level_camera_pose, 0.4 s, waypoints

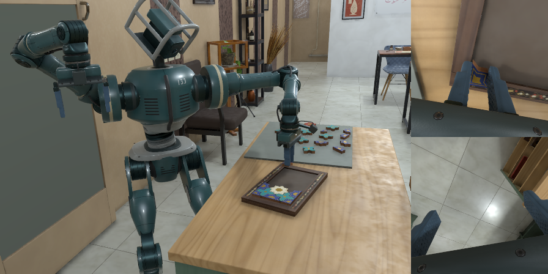R -347 231 954, 0 100 0, 95 0 31, 110. L 289 532 1228, 1 100 -1, -57 0 -82, 22. Base. Camera 1384, -2 32 95, 100 5 0
R413558489500600500595500531110 L572633557501600499443500418022 B500500500

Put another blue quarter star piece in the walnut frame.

R413558488 L572637557501600499443500418000
